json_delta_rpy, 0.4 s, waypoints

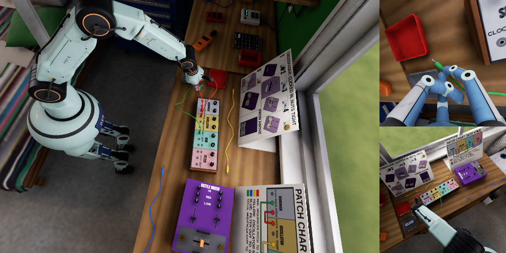R 599 100 940, 32 15 -94, -84 -41 -35, 14, tips 0 28 99, 7 4 146, -8 4 146. Base. Camera 434 -517 1759, 10 42 -90, 99 -10 6

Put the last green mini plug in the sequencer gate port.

{"arm": {"position": {"x": -75.7, "y": 26.8, "z": 30.9}, "rotation": {"roll": -3.0, "pitch": -0.2, "yaw": 20.6}, "grip": 0.00, "thumb": {"thumb_x": 0.0, "thumb_y": -0.1, "thumb_z": 0.1}, "index": {"index_x": -10.7, "index_y": -1.0, "index_z": -5.3}, "middle": {"middle_x": 11.1, "middle_y": -0.4, "middle_z": -5.3}}}
